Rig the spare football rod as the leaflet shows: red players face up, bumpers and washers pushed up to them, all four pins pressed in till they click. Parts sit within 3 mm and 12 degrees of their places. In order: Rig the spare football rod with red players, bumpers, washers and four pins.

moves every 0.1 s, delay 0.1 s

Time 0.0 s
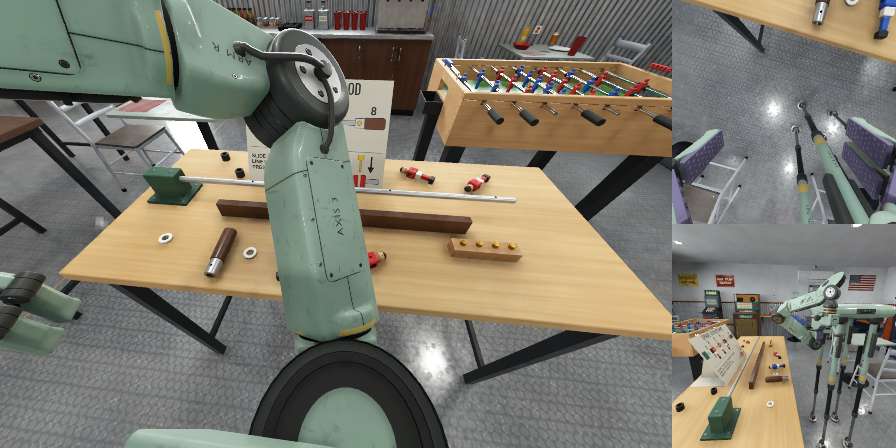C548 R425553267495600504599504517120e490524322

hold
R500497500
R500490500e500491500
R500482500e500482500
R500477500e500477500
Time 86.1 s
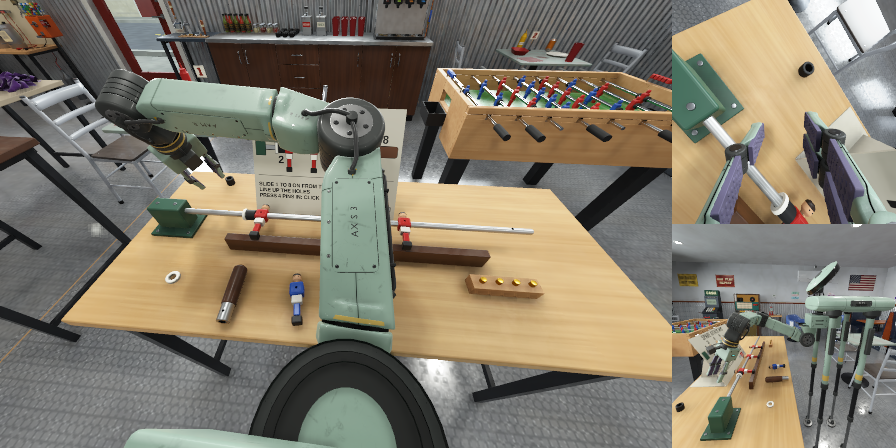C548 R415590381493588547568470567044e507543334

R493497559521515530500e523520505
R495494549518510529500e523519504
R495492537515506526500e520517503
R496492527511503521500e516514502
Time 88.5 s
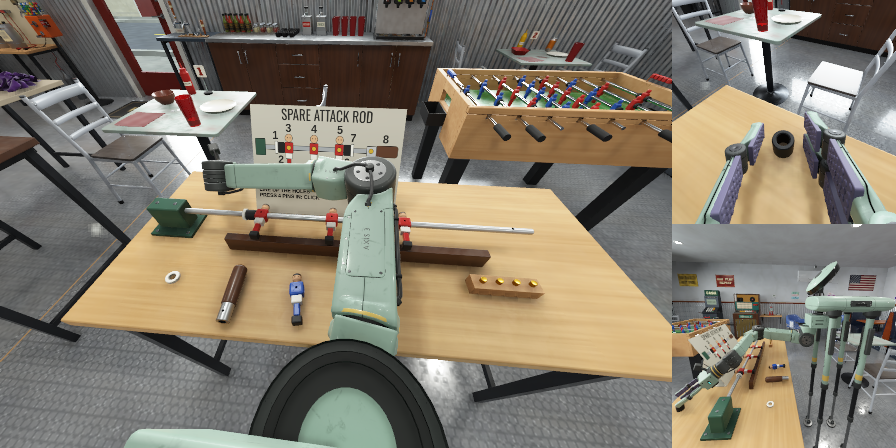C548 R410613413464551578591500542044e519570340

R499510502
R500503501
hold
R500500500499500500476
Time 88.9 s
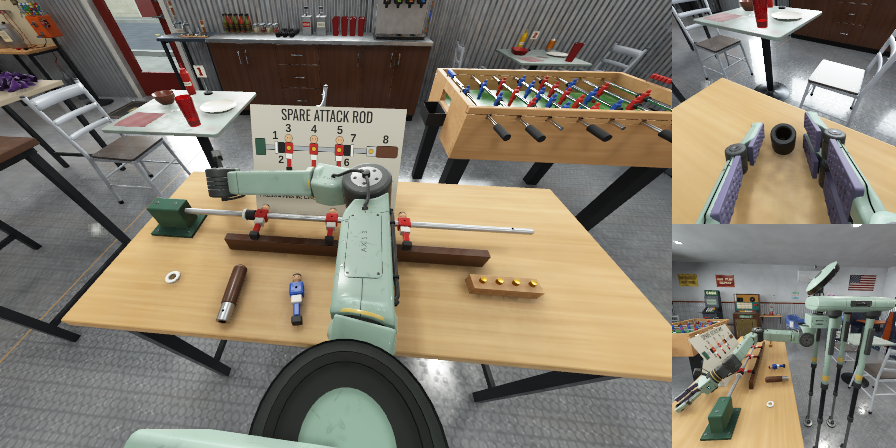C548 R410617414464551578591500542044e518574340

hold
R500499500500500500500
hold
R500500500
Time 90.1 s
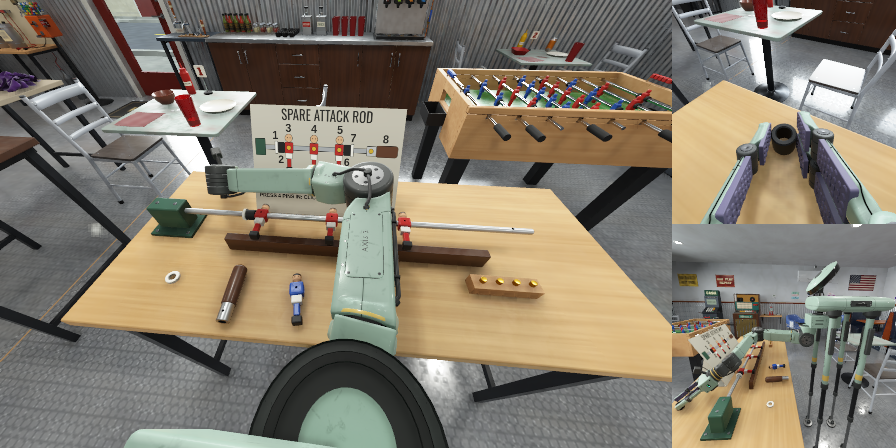C548 R410613413463552577591502542028e518573340

R517452483497503505500
R522453479497503505500
R525453477497503505500
R527456476497503505500e530476485
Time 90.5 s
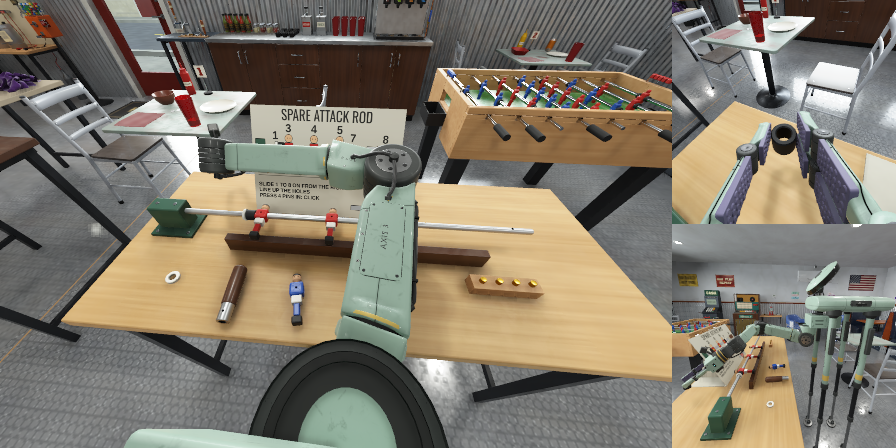C548 R417594406463552577592509538028e526562337

R529458476497504506500
R531458475496504506500
R532460474496503506500
R535461474496503506500
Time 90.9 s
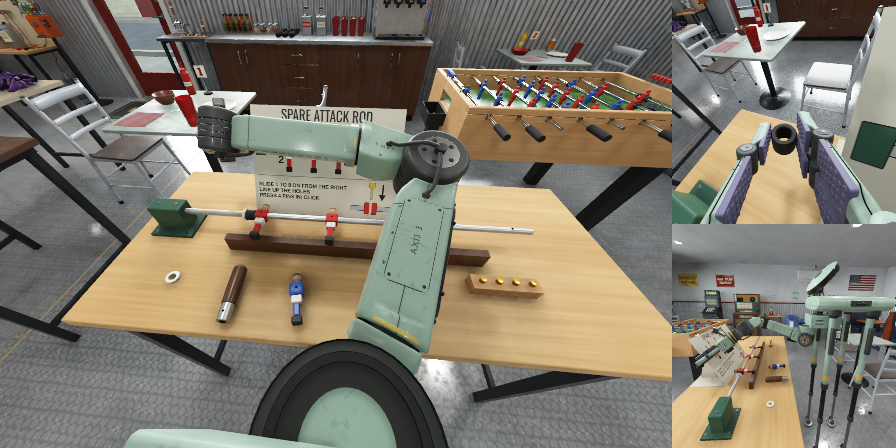C548 R430576395462552576593519533028e539554330

R537463475496504506500
R538465475496504506500
R540467475496504506500
R542469476496504507500
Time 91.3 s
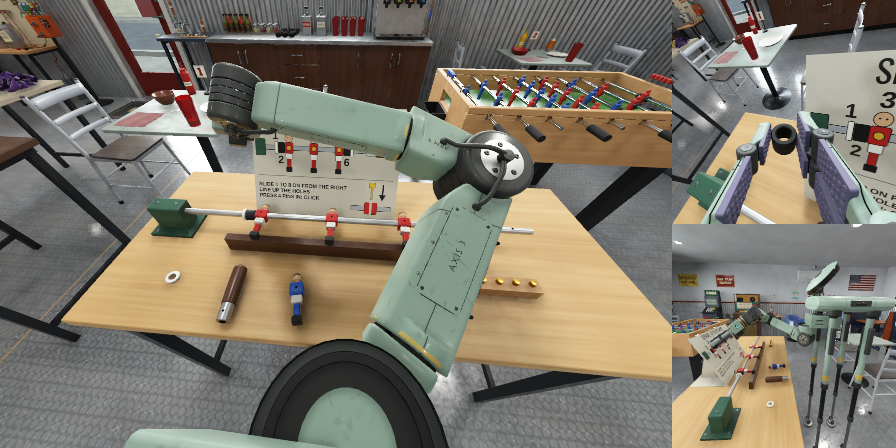C548 R445561384461553576592528527028e553549321

R544471476495505507500
R545474477495505507500
R547477478495505507500
R550479478495505508500
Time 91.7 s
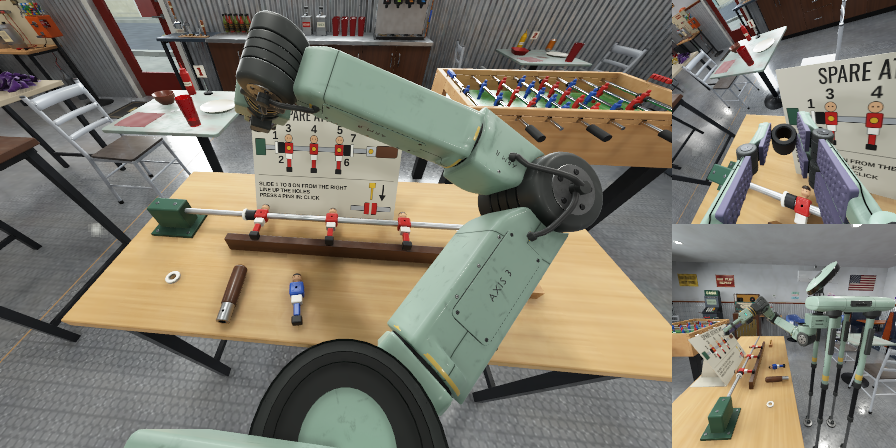C548 R463549374461554575590539519028e567550309

R550482479495505508500
R552486480495505508500
R555489481495505508500
R556492482494505508500
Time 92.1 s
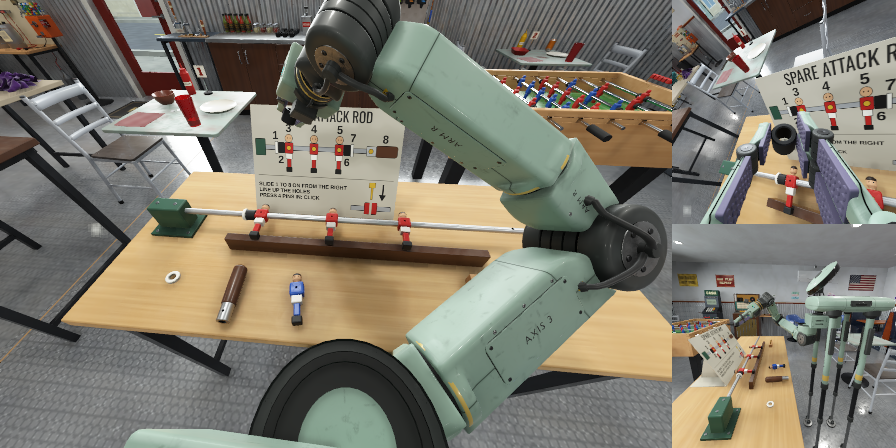C548 R484542365460554574586550510028e579556296

R555495484494505508500
R556498485494506509500
R553501487495506508500
R534502492497504505500
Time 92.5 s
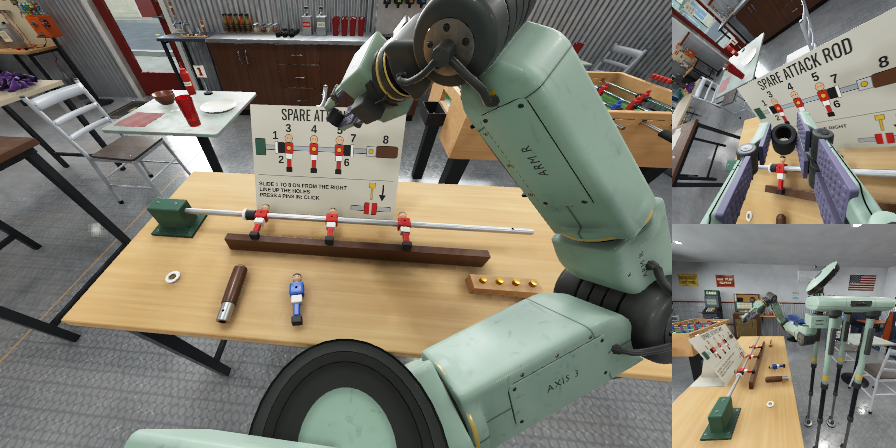C548 R507541358459555573580560499028e588567281

R513501497
R502501501499500500500
R501500501
hold
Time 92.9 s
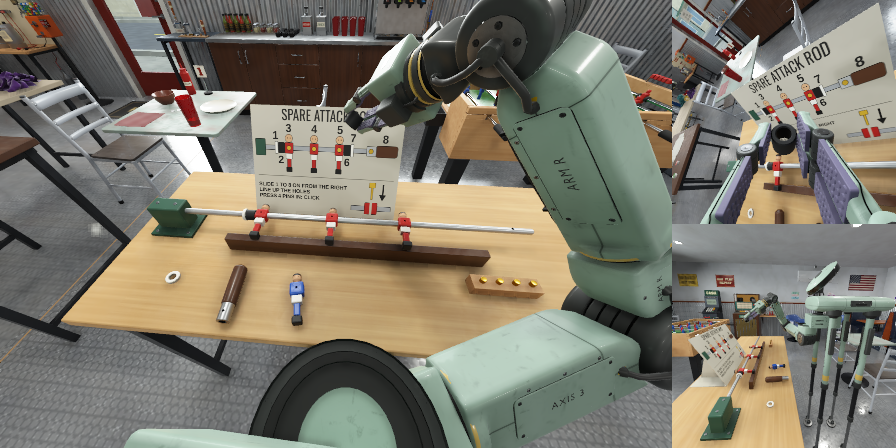C548 R513541357459555572578562497028e591571276

hold
hold
R522503495498503504500
R545506491496505507500
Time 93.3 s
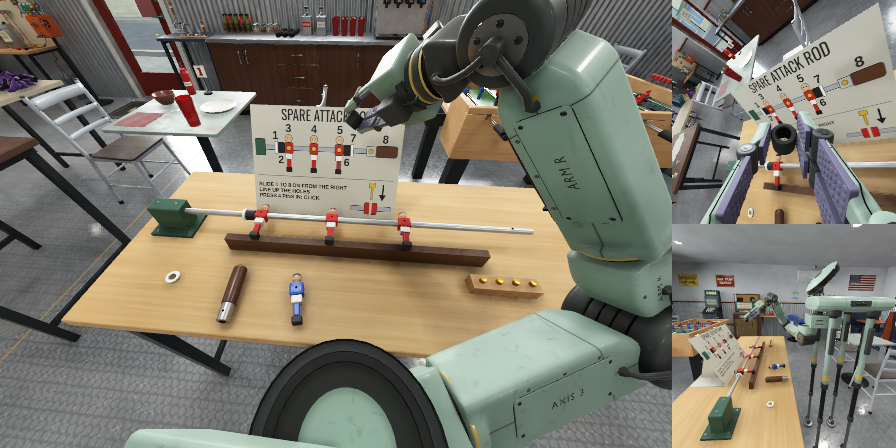C548 R514541357459555572578563496028e590571276

R558509489495505509500
R557512490494505508500e504530477
R555514491494506507500
R554515492494506507500
